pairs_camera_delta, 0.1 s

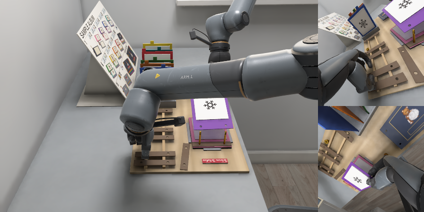R 176 -43 966, -2 76 -65, 1 65 76, 0, tips 17 39 123, 24 55 124, 6 55 124, -14 43 56. L -40 119 852, 2 85 53, 19 52 -84, 11, tips 17 -27 108, 26 -65 109, 6 -44 75, -13 -40 66. Base. Camera 582, -1 -85 -53

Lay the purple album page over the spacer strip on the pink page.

R: position x=+0 y=+0 z=+1 rotation rx=-0.8 ry=-0.3 rz=+0.6 thumb thumb_x=+2 thumb_y=+17 thumb_z=-6 index index_x=-1 index_y=-9 index_z=-4 middle middle_x=+0 middle_y=-7 middle_z=-3 ring ring_x=+0 ring_y=+0 ring_z=+0 | L: position x=+0 y=+2 z=+0 grip=-1 thumb thumb_x=+0 thumb_y=+0 thumb_z=+0 index index_x=+1 index_y=+0 index_z=+0 middle middle_x=+0 middle_y=+0 middle_z=-1 ring ring_x=+0 ring_y=-1 ring_z=-1 | base forward=+0 left=+0 turn_left=+0.0
